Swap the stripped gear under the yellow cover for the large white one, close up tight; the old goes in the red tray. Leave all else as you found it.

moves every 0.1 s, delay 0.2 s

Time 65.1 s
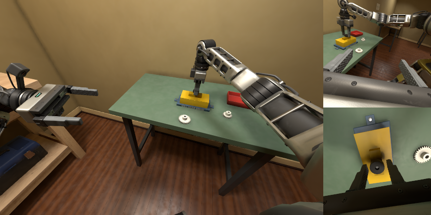C540 R549586386500600500454500411044e573547320 L452553318599515507506505400110e395575249

R500500500500522500500
hold
hold
hold
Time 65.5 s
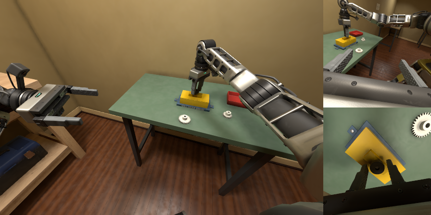C540 R549586386500600500423500436044e573548320 L452553318599515507506505400110e395575249

R500500500500500500460
R500500500500500500460
R500500500500500500460
R500500500500500500490
R500500500500487500490
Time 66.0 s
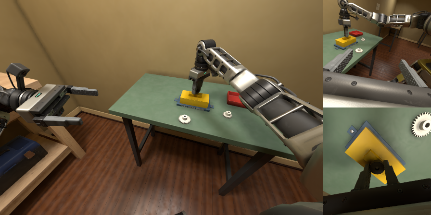C540 R549586386500600500423500436030e573548320 L452553318599515507506505400110e395575249

R500500500500465500490
R500499500500450500500
R500499500500445500500
R500498500500445500500
